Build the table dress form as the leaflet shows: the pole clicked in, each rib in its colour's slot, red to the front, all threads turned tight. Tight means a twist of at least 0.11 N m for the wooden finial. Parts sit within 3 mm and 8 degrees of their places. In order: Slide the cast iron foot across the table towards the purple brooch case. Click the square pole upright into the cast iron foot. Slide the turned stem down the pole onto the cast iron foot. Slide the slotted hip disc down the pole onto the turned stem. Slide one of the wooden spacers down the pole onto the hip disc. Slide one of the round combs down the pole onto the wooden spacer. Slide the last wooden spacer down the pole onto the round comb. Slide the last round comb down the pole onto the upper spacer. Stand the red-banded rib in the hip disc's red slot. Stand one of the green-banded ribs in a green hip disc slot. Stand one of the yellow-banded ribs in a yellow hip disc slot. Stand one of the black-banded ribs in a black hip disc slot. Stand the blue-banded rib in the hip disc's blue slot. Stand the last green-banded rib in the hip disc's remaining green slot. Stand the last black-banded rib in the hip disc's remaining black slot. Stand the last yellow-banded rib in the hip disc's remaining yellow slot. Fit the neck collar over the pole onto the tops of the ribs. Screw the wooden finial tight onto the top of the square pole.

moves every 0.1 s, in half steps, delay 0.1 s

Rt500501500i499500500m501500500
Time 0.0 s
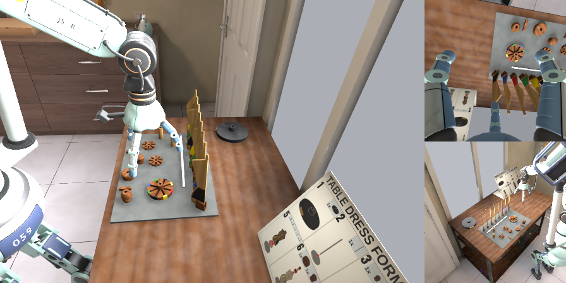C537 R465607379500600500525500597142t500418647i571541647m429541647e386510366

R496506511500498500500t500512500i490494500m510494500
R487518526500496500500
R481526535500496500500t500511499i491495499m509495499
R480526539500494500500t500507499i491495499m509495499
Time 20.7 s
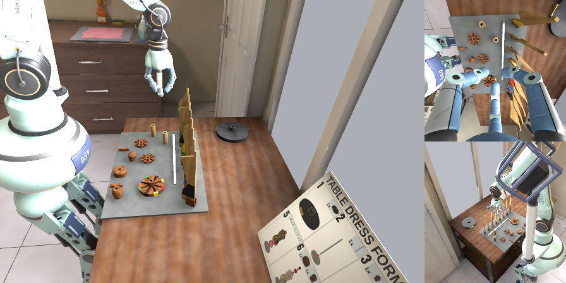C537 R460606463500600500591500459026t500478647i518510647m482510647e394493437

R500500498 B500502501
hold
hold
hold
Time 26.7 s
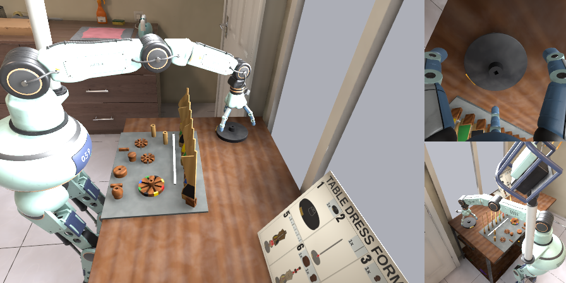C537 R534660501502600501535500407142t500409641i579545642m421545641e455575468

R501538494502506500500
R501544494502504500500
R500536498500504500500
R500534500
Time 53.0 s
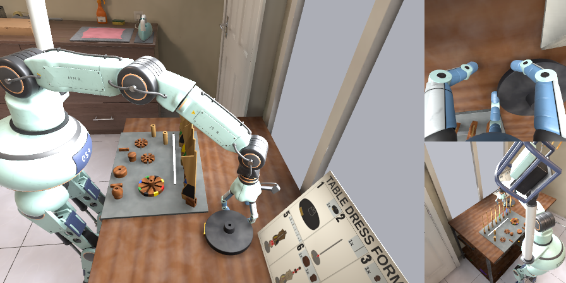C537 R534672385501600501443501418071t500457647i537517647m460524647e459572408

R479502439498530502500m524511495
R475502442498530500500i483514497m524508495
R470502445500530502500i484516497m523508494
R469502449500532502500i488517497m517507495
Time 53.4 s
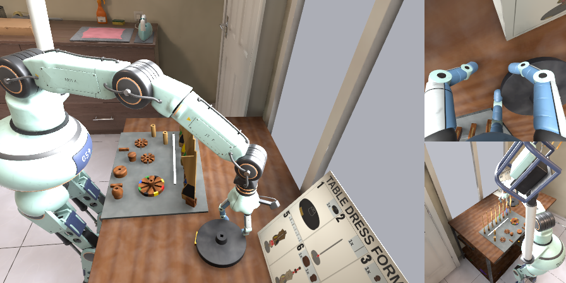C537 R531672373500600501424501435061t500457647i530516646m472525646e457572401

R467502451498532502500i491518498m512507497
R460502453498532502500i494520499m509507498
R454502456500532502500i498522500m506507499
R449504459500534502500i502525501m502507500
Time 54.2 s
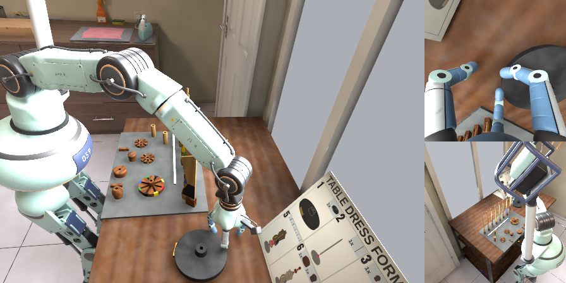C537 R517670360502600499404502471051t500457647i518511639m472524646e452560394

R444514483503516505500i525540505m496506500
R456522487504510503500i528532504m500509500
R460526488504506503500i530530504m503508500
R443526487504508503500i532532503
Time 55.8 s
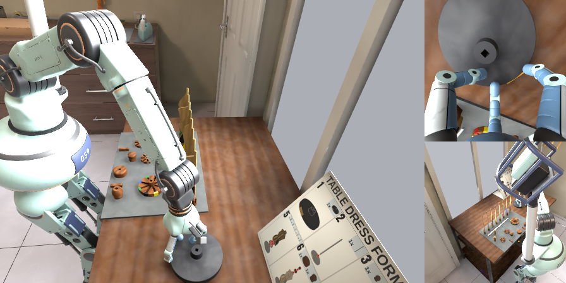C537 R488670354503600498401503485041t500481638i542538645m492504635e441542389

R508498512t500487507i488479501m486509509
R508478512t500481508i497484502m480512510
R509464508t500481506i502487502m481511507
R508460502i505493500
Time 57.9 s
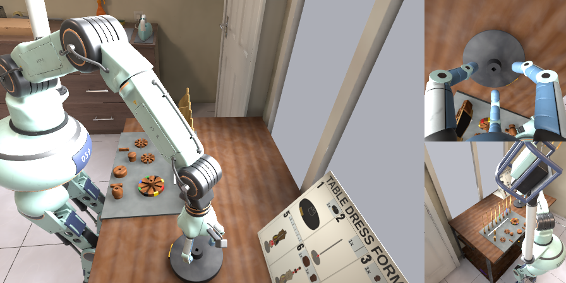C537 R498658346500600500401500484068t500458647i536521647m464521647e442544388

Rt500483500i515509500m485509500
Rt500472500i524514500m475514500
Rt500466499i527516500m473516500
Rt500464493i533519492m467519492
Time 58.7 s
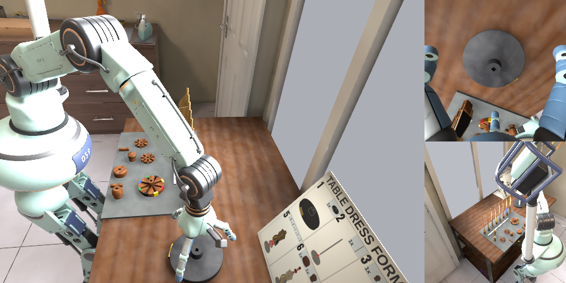C537 R498658346500600500401500484142t500397633i593554631m407554631e442544388

Rt500494494
R500502500t500515511i494496504m507497504
R500508500500496500500t500511509i489494508m512494508
R502512500500492500500t500511509
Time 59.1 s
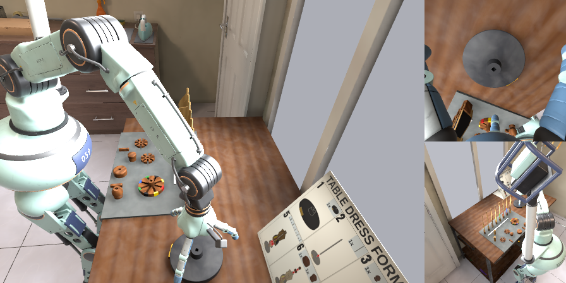C537 R498658346500600500401500483142t500398634i592553632m408553632e442544388

R502514500500492500500t500506504i490495507m510494508
R502514498500492500500t500505503i493496505m505497504
R500514498500492500500t500504502m504497503
R500512500500492500500t500503501i496498502m503498501
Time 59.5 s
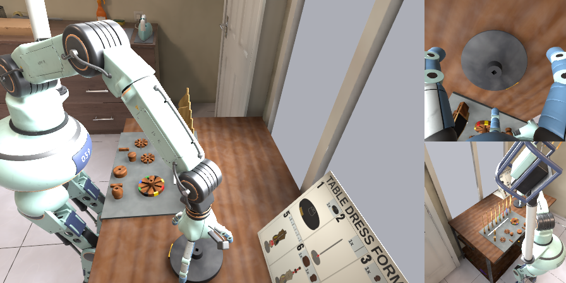C537 R498662346500600500403500476142t500408640i580547640m419547640e443546387

R502514500500492500500t500508503i490494505m510494505
R502514500500492500500t500501500i496498502m503498502
R500514500500492500500t500506502i489493505m510494505
R502514500500492500500t500514505i481489507m520489507
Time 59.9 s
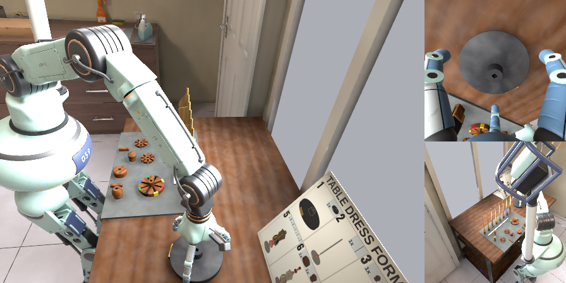C537 R498665346500600500404500470142t500412642i574543643m425543643e443548387

R502520500500494500500t500496499i505503498m496503498
R500526500500496500500m490506496
R500532500
R500532500500498500500
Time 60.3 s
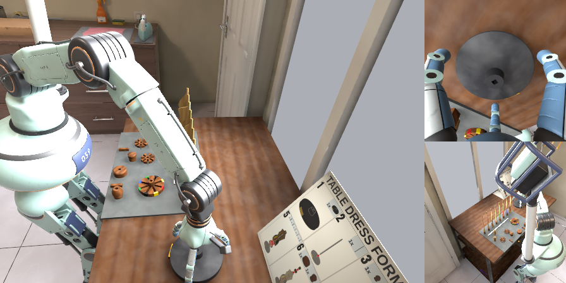C537 R499669346500600500405500467142t500411642i575543643m425544643e444551386

R500522500
hold
hold
hold
Rt500507504i496498503m504497503
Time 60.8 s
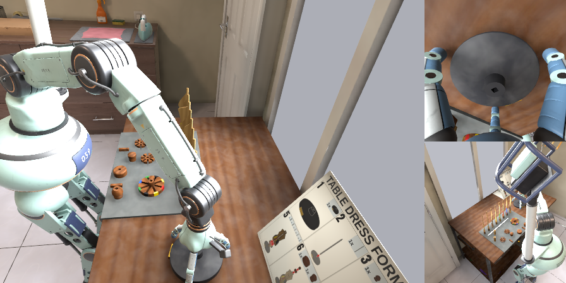C537 R499673346500600500406500467142t500408641i578545641m422546642e445554386

hold
Ri496497503m505497503
Rt500503502i495497503m505498503
Ri495497502m504498502
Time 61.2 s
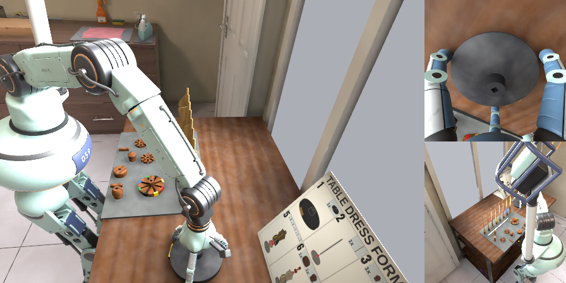C537 R499673346500600500406500467142t500415645i574543645m426543645e445554386

Rt500502501i496497502m504498502
Rt500503501i497498501m504498501
Rt500504501i494497501m506497501
Rt500504500m501499500
Rt500500501i498499501m502498501
Rt500512505i482489506m519489506
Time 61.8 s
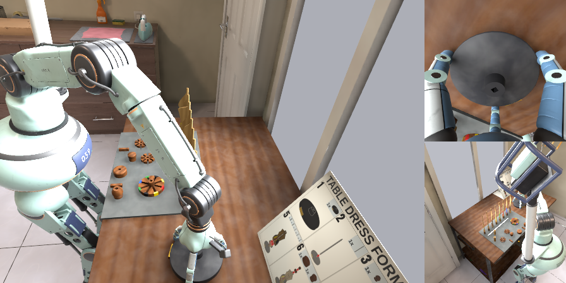C537 R499673346500600500406500467142t500419646i569540646m430541646e445554385

Rt500525506i466480506m536479506
Rt500534505i455474503m546474503
hold
Rm544474503
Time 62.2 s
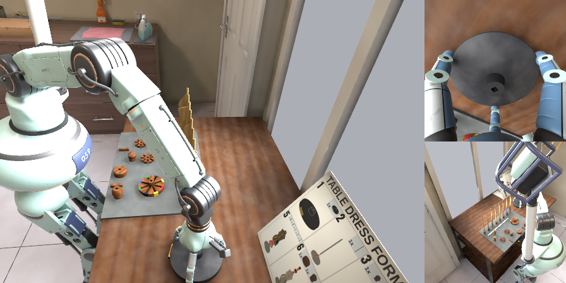C537 R499672346500600500406500467141t500421648i568539647m432540647e445554386

Ri456474502
hold
R498500500
R492496500500496500500
R483494503500490500500
R470494506500480498500
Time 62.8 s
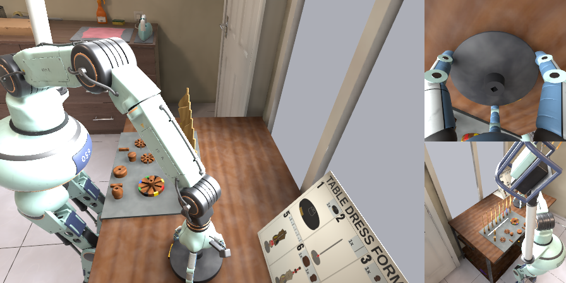C537 R498672346499600500407499464141t500419647i568538647m433538647e445553386

R458494508500472498500
R449494508500470498500i456478503m542477502
R447494508500470498500
R448494506500470498500
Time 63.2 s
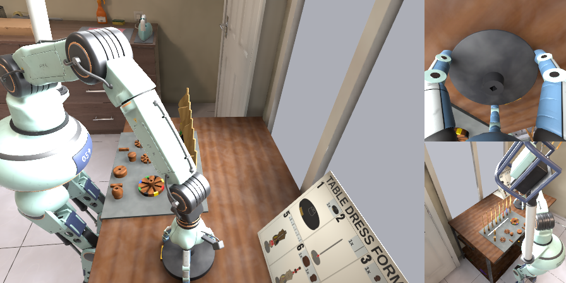C537 R491672348499600500415499447141t500418646i569536647m434537648e443549386

R450494506500470498500
R450494506500470498500
R447494508500470498500i455480502m540477502
R447494508502472498500
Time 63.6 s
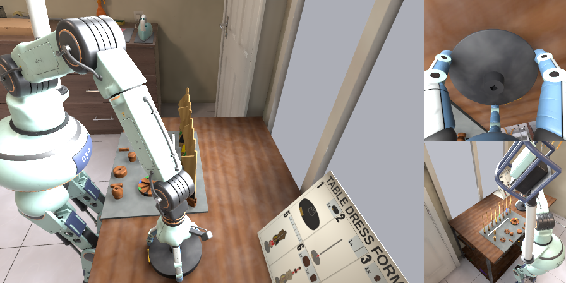C537 R482672350499600499429499430141t500418646i569536647m435538648e440543386

R447494508502472498500i454480502m538476502
R449494508500470498500
R449494508500470498500
R451494509502472498500
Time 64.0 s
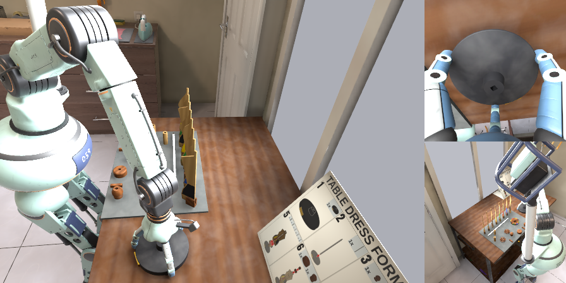C537 R471672351499600499448499414141t500418646i569536647m434538648e436538385

R458494508502478498500
R479498504t501535506m538475502
R498500500500502498500
hold
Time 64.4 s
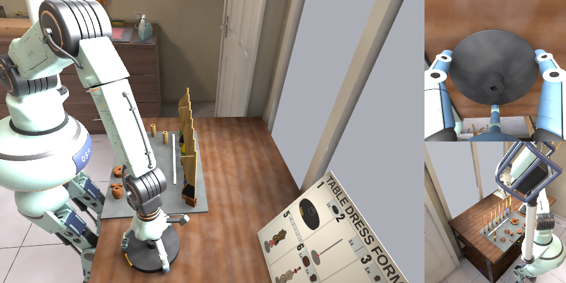C537 R467672352499600499457499410141t500419646i569536647m434539648e435536385

R500502498i454480502m537473502
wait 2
Rt501525505i468485504m527481504
Rt500507503i491496503m508495503
Rt500499500i501500500m499501500
Rt500497499i503502500m498502500
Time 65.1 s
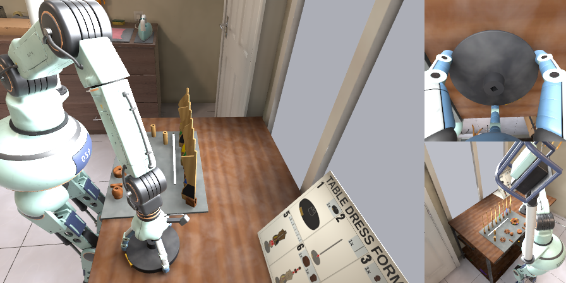C537 R467673352499600499457499410142t500418646i569537647m433539647e435536385

R500500500t500496498i504503498m495503498
Rt500490494i509508494m489506494
Rt500491494
Rt500496497i505505496m493504496
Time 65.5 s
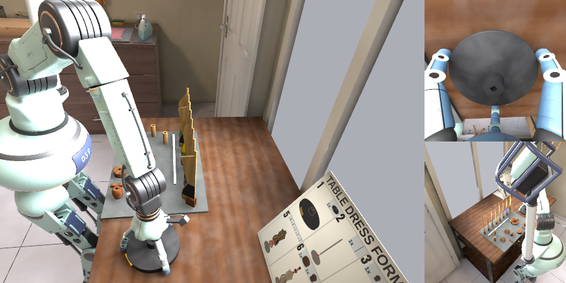C537 R467673352500600499456500410142t500412644i574540645m428542646e435536385

hold
Rt500502501
hold
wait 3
R500476500
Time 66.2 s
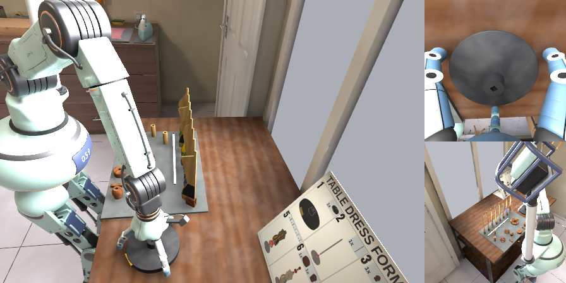C537 R467673352500600500455500410142t500409641i579545641m421546642e435536385

R500452500
R500444500
R500448500
R500468498
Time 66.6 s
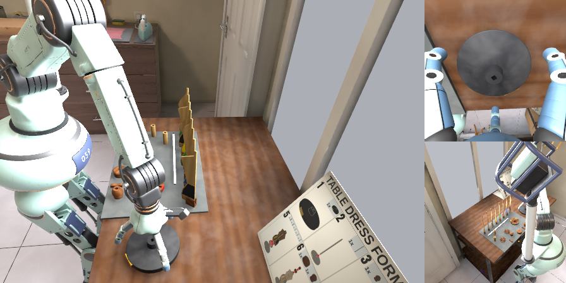C537 R467664352500600499455500410142t500409641i579545641m421546642e432530387

hold
hold
hold
hold
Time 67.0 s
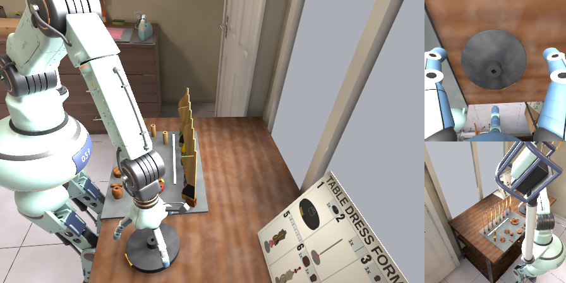C537 R467660352500600500455500410142t500409641i579545641m421546642e430528388

Rt500501501i499500501m501499501
Rt500504503i497498502m504498502
Rt500507504i494497504m507496504
Rt500508504i493496504m507496504
Rt500506503
Ri497498502
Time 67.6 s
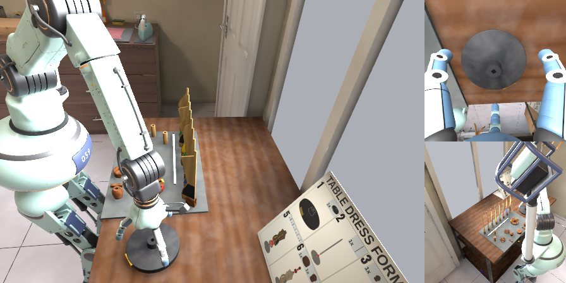C537 R467660352500600500455500410142t500417646i572542645m428542646e430528388

hold
hold
R500488500t500505500i494496500m506496500
R500478500t500512500i489494500m511493500
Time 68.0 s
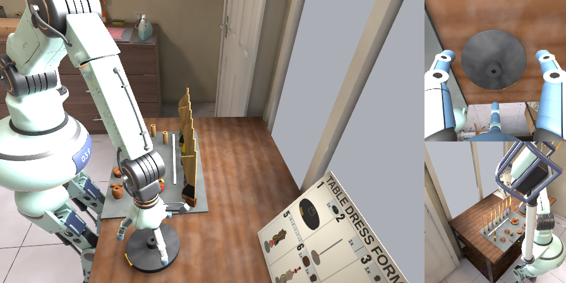C537 R467660352500600500455500410142t500419647i571541646m429541646e430528388

R500482500i489494500m511494500
Rt500509500i490494500m510494500
Rt500506500i490494500m511494500
Rt500505500i490494500m511494500
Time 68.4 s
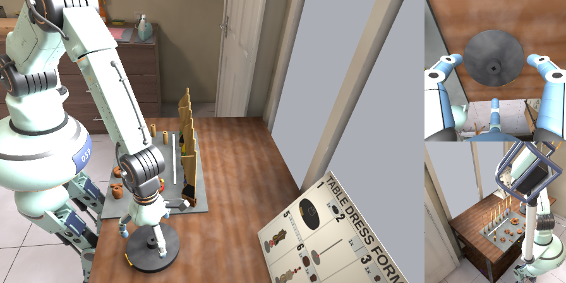C537 R467657352500600500455500410115t500433647i556532647m444532647e429526389

Rt500506500i490494500m511494500
Rt500507500i489494500m511494500
R500500502t500508500i489494500m511494500
R501500504t500508500i489494498m510494497 B500499500
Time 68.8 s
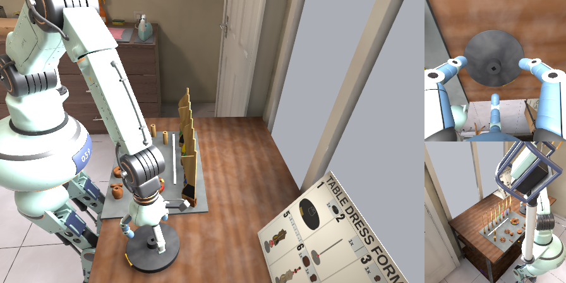C537 R467657352500600500455500410094t500439647i545526647m455526647e429526389

R501500504t500509500i490494494m510494493 B499497500
R501500504t500509500i490494490m511493488 B499496500
R503500507t500509500i489494488m511494489 B499496501
R504500511t500511495i490494492m510494493 B498495501
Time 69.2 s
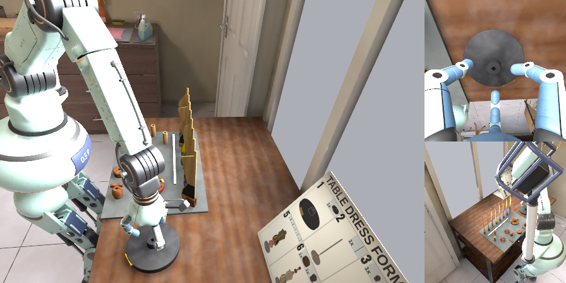C537 R467657352500600500456500410062t500452647i530517637m471517636e429525388

R504500513t500512491i491495495m509495497 B498494500
R504500513t500512489i492495499m506497499 B498493500
R506500513t500513490i495497499m505497499 B498492501
R505500517t500510494i495497500m505497500 B497491501
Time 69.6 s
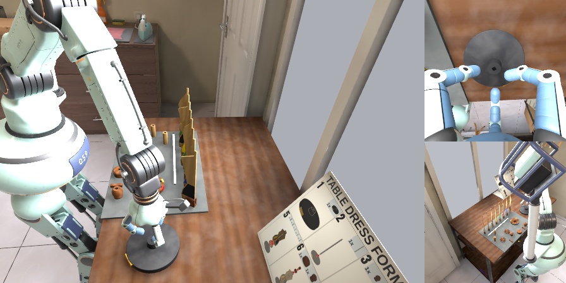C537 R468657352500600499456500410038t500467636i520512633m479512633e429525387

R504500519t500508497i496498500 B497491501
R504500519502502500500t500505499m503498500 B497490501
R506500522t500505500 B497489501
R506500520t500504500 B496489501
